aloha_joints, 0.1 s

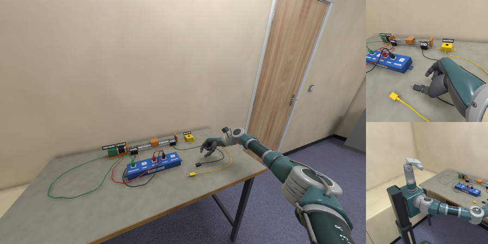R joints 76 54 -73 51 129 -61 -12, 673 -323 72, -9 67 -74, 99 15 1, 16, tips 16 25 125, 15 69 125, 6 43 74, -10 40 66, -21 39 60. Torso joints 612. Base. Head -17 23. Camera 143 -33 520, 88 -27 -39, -29 -96 0
[1.324, 0.951, -1.270, 0.896, 2.246, -1.065, -0.210, 0.16, 0.016, 0.025, 0.125, 0.015, 0.069, 0.125, 0.006, 0.043, 0.074, -0.010, 0.040, 0.066, -0.021, 0.039, 0.060, 0.612, 0.000, 0.000, 0.000, -0.296, 0.395]

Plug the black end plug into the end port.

[1.310, 0.909, -1.252, 0.807, 2.265, -1.132, -0.298, 0.16, 0.016, 0.026, 0.125, 0.015, 0.068, 0.125, 0.006, 0.043, 0.074, -0.010, 0.041, 0.066, -0.021, 0.039, 0.060, 0.612, 0.000, 0.000, 0.000, -0.295, 0.393]
